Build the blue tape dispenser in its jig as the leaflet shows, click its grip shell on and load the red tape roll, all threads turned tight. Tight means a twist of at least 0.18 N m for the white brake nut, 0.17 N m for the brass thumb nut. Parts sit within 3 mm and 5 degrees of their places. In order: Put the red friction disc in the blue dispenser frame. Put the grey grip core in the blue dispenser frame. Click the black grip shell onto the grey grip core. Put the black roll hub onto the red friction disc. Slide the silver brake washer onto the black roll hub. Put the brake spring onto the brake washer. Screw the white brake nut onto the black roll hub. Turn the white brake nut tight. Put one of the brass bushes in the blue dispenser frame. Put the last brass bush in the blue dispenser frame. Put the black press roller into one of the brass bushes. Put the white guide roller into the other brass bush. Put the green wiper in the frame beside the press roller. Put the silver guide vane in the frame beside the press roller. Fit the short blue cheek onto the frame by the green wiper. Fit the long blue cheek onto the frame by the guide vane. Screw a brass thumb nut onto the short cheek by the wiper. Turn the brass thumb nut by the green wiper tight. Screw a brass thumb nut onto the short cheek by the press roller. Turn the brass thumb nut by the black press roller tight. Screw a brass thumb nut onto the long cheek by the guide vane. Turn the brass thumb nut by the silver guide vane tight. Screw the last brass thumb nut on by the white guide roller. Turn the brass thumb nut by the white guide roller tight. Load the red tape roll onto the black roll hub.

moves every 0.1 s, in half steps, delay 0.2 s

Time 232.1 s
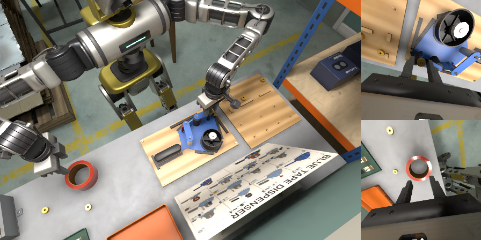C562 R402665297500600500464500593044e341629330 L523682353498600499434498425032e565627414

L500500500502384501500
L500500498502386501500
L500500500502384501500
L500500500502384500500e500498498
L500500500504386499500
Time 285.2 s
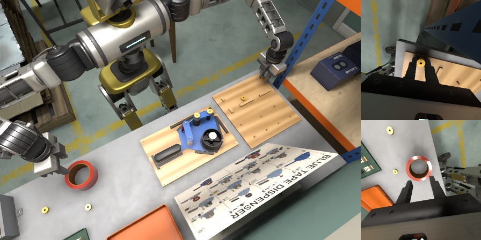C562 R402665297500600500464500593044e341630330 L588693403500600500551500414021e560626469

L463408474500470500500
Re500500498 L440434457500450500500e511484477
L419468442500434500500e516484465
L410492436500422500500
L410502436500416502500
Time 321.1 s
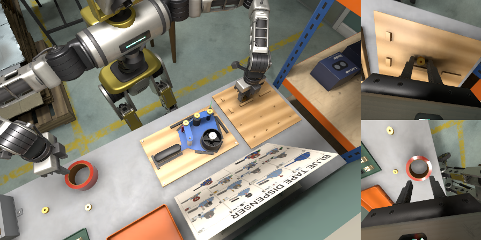C562 R402665297500600500464500593044e341629330 L563698379500600500587500549032e567626449

L500500500
hold
L500500500500498500482
hold
hold
hold
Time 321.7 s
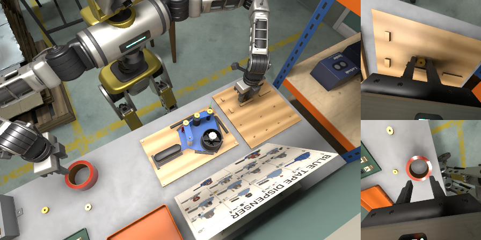C562 R402665297500600500464500593044e341629330 L563698379500600500586500550019e567626449

L500496500
L500476500500500500494
L500452500
L500420500
L495398495
L474402478500492500500e502466477
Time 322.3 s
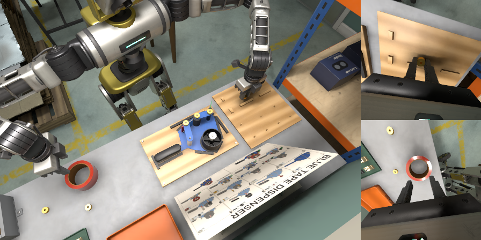C562 R402665297500600500464500593044e341629330 L563691379500600500586500550019e567624450

L450420457502480500500e506462449
L430456435502470500500e507474420
L417486424500464502500e503484406
L412498419500460502500e497486398
L410500420498456500500e488486396
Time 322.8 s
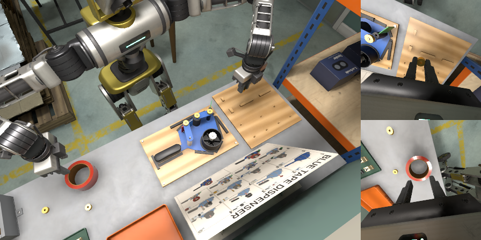C562 R402665297500600500464500593044e341629330 L550671367500600501577499564019e568616434

L410502420498454500500e477484394
L412502419499452502500
L410500420499454502500
L410500422498458500500
L412502421498462500500
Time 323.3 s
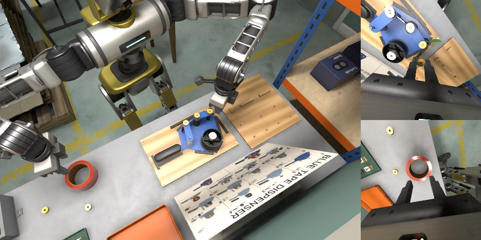C562 R402665297500600500464500593044e341629330 L525671345499600501543500590019e560612405

L417504424498466500500e439496412
L438512443498476500500e451500438
L465520466498486500500e470508464
L486524485e488512485
L497524497
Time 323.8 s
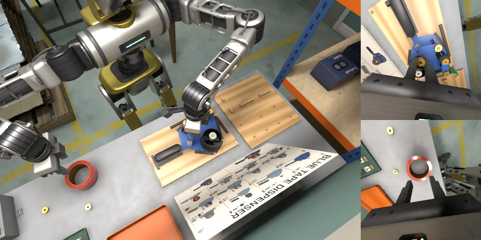C562 R402665297500600500464500593044e341629330 L504673327499600500514500599019e547613384

L502516501500500500500
L502508501
hold
hold
L500500500
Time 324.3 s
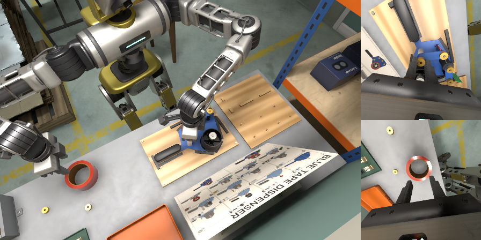C562 R402665297500600500464500593044e341630330 L503677326499600500512500599019e546615384

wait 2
L500502500
L500504500499500502500
L500508500
L502508500
L500510500
L500508500
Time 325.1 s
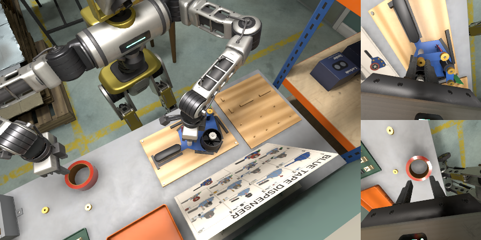C562 R402665297500600500464500593044e341630330 L504679326498600499512501599019e547616384

L500508500
L500508500
L500506500
hold
L500502500
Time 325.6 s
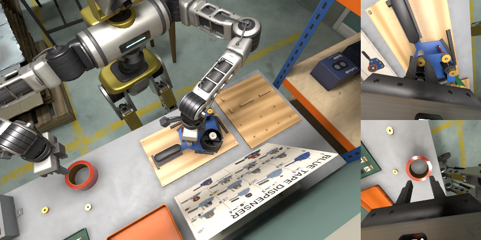C562 R402665297500600500464500593044e341630330 L503681326498600499512501599019e547617384

L500506500
L500508500
L500500500
hold
hold
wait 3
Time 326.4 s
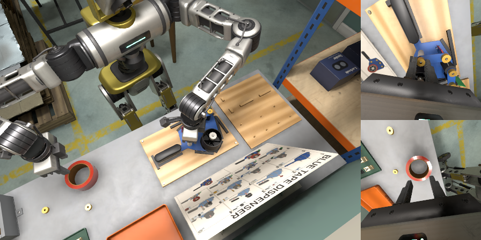C562 R402665297500600500464500593044e341630330 L503681326498600499512501599019e547617384

L500500500500508500500
L500500500500546500500
L500500500498586499500
L500500500498604499500
L500500498498608499500e500502500
L500500498498610499500
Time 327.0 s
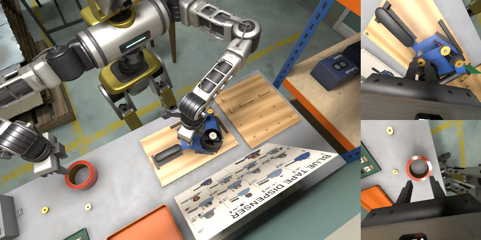C562 R402665297500600500464500593044e341630330 L503681326498600499562502578019e547619384

L500500498498610499500
L500500498498608499500e500504500
L500500498498608499500
L498500499498610499500
L498500499498610499500e500502500
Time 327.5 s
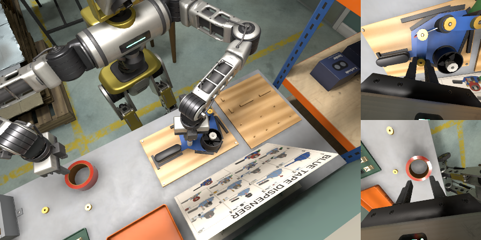C562 R402665297500600500464500593044e341630330 L503681326498600499599502485019e547620384

L498500499498610499500
L498500500498610499500
L498500500496608501500e503502503
L498500500498608500500
L498500500498610499500
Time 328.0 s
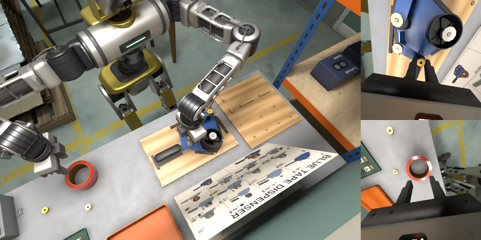C562 R402665297500600500464500593044e341630330 L503681326498600499537500407019e547621384

L498500500498610499500e500500500
L498502500498610500500
L498502500498610500500
L500502500498608499500e503502503
L500502500498608500500
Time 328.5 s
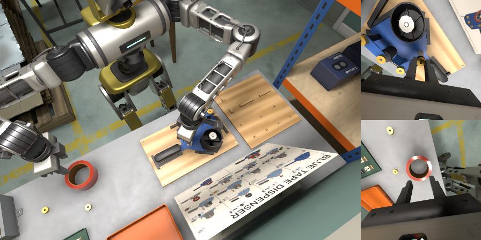C562 R402665297500600500464500593044e341630330 L503681326498600500437498422019e547622384

L500502500498610500500
L500502500498610499500e500502500
L500502500498608499500
L500502500498602500500
L500502500498564500500
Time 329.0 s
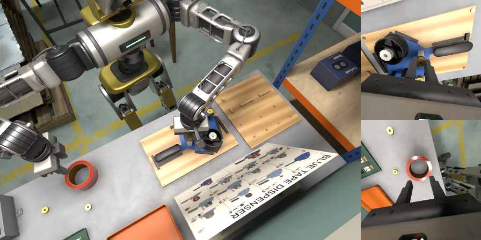C562 R402665297500600500464500593044e341629331 L503681326498600499401498515019e547623384

hold
hold
L500500500500500500500
hold
L500502500500492500513
L500502500500452502500e500496500
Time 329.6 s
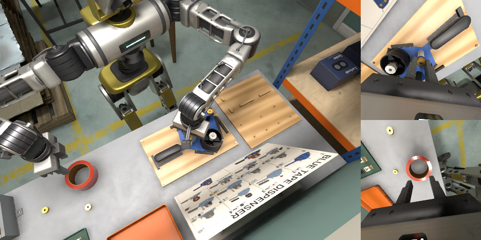C562 R402665297500600500464500593044e341629331 L503681326498600499409498542019e548624384

L500500500502408501500
L500498500502388501500
L500498500502386501500e500496500
L500500500502386500500
L500500500502384500500e497494497
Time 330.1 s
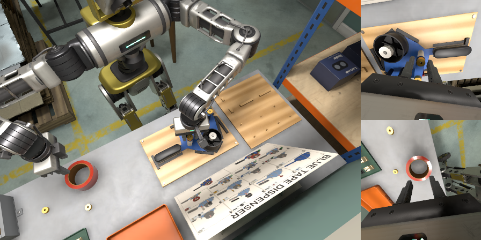C562 R402665297500600500464500593044e341629331 L503681326497600499407497464032e548623384

L500500500502386501500
L500498500502386501500e500492502
L500500500504384501500
L500500500504386501500
L500498500502386501500e500492500
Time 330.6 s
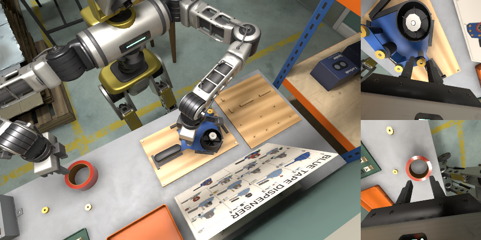C562 R402665297500600500464500593044e341630330 L503681326498600499490499400032e547622384

L500500500502384501500
L500500500502384501500
L500502500502386501500
L500500500502386501500e497494497
L500500500502386501500
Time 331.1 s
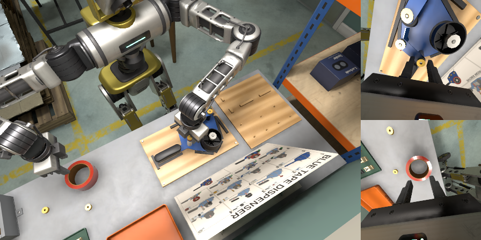C562 R402665297500600500464500593044e341629330 L503681326498600499584502446032e548621384

L500498500502386500500
L500500500504384501500e498492499
L500500498502384501500
L500500500502386501500
L500500500502386501500e500490502
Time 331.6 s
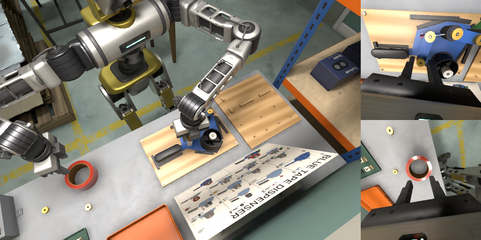C562 R402665297500600500464500593044e341630330 L503681326498600499591502541032e547619384

L500500500502386501500
L500498500502386501500
L500500500502384501500
L500500500502384501500e498490499
L500500500502394501500
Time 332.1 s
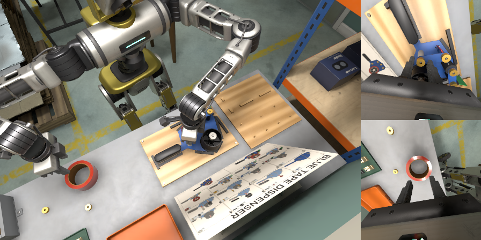C562 R402665297500600500464500593044e341630330 L503681326498600499505501600032e547618384

L500500500502434500500
L500500500
hold
hold
L500500500498548500483
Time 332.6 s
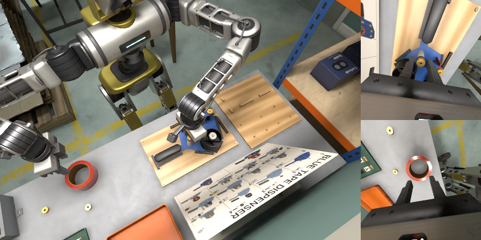C562 R402665297500600500464500593044e341629330 L503681326498600499445499584032e547616384

L500500500498598500500e503502503
L500500500498614499500
L500500500498614499500
L500500500498616499500
L500502500498616499495e500502500
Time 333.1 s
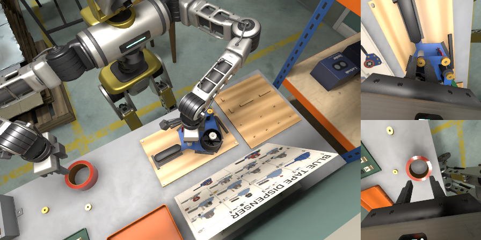C562 R402665297500600500464500593044e341630330 L503681326498600499522501597020e547618384

L500502500498614499500
L500502500498614499500
L500502498498616500500
L500502498498616500500e500502500
L500502498498614499500
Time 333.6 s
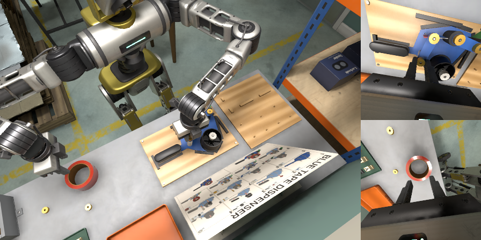C562 R402665297500600500464500593044e341630330 L503681326498600499594502534019e547619384

L500502498498614499500
L500502498496616499500
L500502498496616499500e500504498
L500502498498614499500
L498502499498614499500
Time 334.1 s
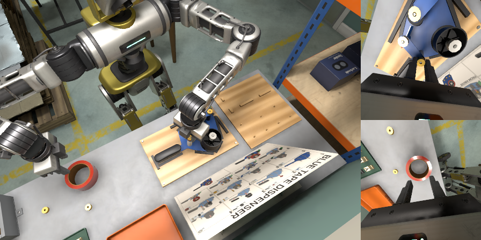C562 R402665297500600500464500593044e341629330 L503681326498600499565501424019e547621384

L498502499498616499500e500500502
L498502500498616500500
L498502500498616500500
L498502500496616499500e500504498
L498502500496614499500
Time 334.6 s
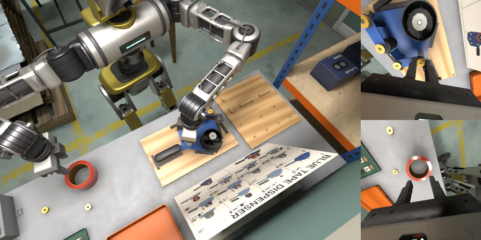C562 R402665297500600500464500593044e341630330 L503681326498600499462499408019e547622384

L498502500498614500500
L498502500498616500500e500504500
L498502500498616499500
L500502500498614499500
L500502500498606500500e500502500
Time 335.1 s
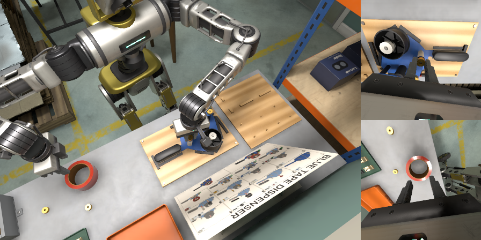C562 R402665297500600500464500593044e341629331 L503681325498600499400498492019e547623384

L500502500498566500500
L500502500500524500500
hold
hold
L500502500502450500513
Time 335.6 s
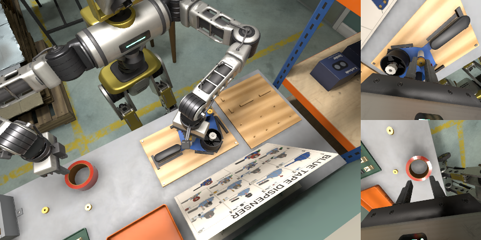C562 R402665297500600500464500593044e341629330 L503681325498600499410498543019e547623384

L500502500502400501500
L500502500502384501500e500496500
L500498500502384501500
L500498500502384500500
L500500502504384499500e500492502
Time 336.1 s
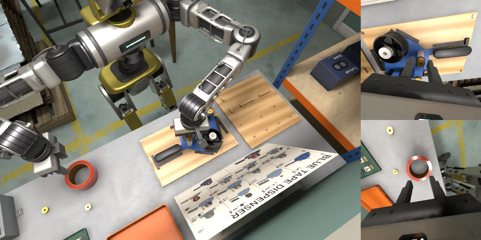C562 R402665297500600500464500593044e341629330 L503681325498600499403497475032e547623384

L500500500502386501500
L500498500502386501500
L500500500502384501500e500496500
L500502500502384501500
L500500500502384501500
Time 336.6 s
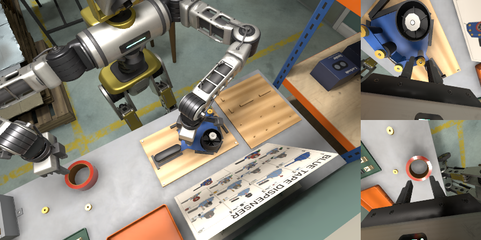C562 R402665297500600500464500593044e341630330 L503681326498600499490499400032e547622384

L500500500504384501500e498492499
L500500500504386501500
L500498500502386501500
L500500500502384501500
L500502500502384501500e500492500
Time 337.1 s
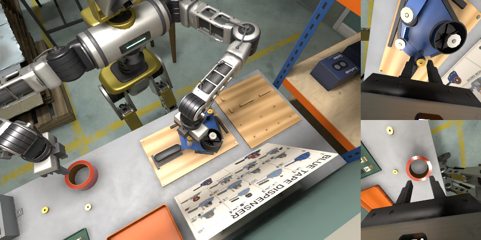C562 R402665297500600500464500593044e341630330 L503681326498600499584502446032e547621384

L500500500502386501500
L500500500504386499500
L500500500504384501500
L500500500502384501500e500490502
L502500500502386501500
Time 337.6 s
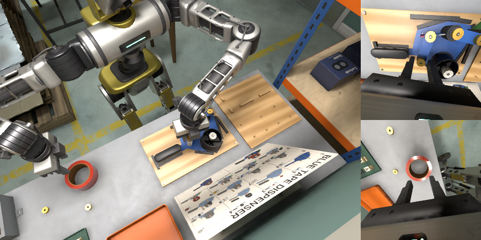C562 R402665297500600500464500593044e341629330 L503681326498600500586502552032e547620384

L500500500502386501500
L500500500502384500500
L500500500502384500500e498490499
L500500500502386501500
L500500500502394501500
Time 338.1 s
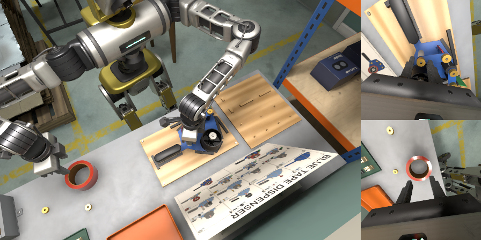C562 R402665297500600500464500593044e341630330 L503681326498600499492501600032e547618384

L500500500502434501500
L500500500500476500500
hold
hold
L500500500498550500483e500498500
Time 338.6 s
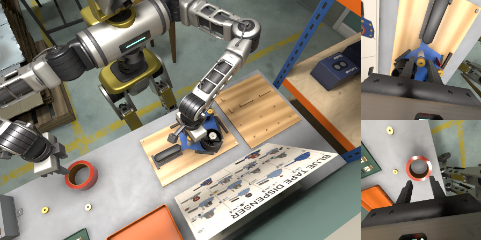C562 R402665297500600500464500593044e341629330 L503681326498600499444499583032e547617384

L500500500498600499500
L500500500498614499500
L500500500498616499500e500502500
L500500500498616499500
L500500500498616499495
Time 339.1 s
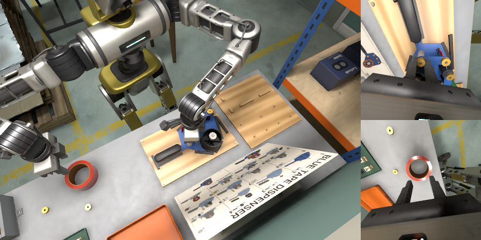C562 R402665297500600500464500593044e341630330 L503681326498600499522501598020e547618384

L500500500498616500500
L500500500498614500500e500500500
L500500500498614499500
L500500500498616499500
L500500500498616499500
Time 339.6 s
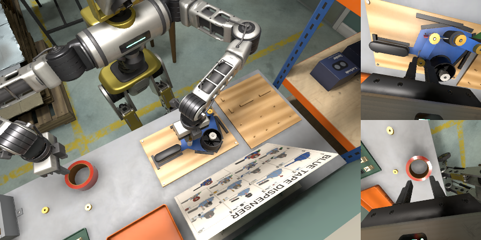C562 R402665297500600500464500593044e341630330 L503681326498600499597503525020e547620384

L500500500498616499500e500502500
L500500500498616499500
L500500500496616499500
L500500500496614499500e500500500
L500500500498614499500
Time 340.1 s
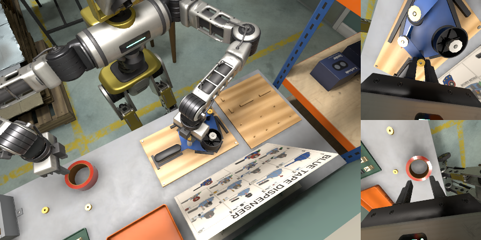C562 R402665297500600500464500593044e341630330 L503681326498600499565501424020e547622384

L500500500498616499500
L500500500498616499500
L500500500498616499500e500498500
L500500500496616499500
L500500500498616499500
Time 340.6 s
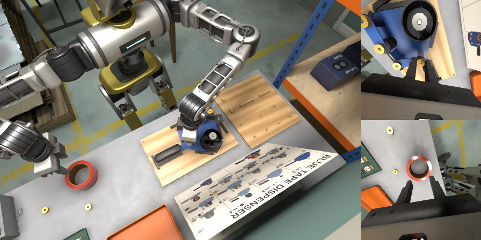C562 R402665297500600500464500593044e341630330 L503681326498600499462499408020e547622384

L500500500498614499500
L500500500498614500500e500500500
L500500500498616500500
L500500500498616499500
L500500500498608499500e500502500
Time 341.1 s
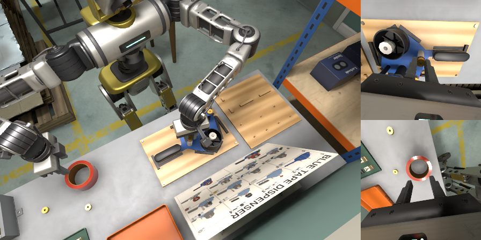C562 R402665297500600500464500593044e341629330 L503681326498600499400498493020e547623384

L500500500498566500500
L500500500498522500500
hold
L500500500500500500500
L500500500500492500513
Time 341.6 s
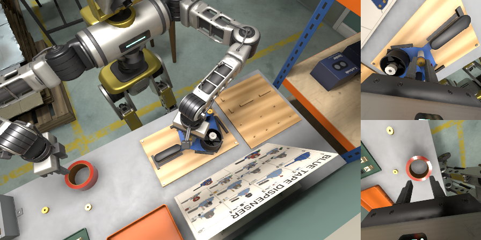C562 R402665297500600500464500593044e341629331 L503681326498600499410498543020e548624384

L500500500502452500500
L500500500502408501500e500496500
L500500500502388501500
L500500500502384500500
Re500500498 L500500500502384500500e500494498
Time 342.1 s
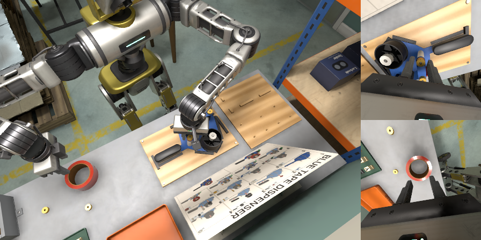C562 R402665297500600500464500593044e341629331 L503681326497600499401497486033e548623384

L500500500502386501500
L500500500502386501500
L500500500504384501500e497494497
Re502506500 L500500500504384501500
L500500500502384501500
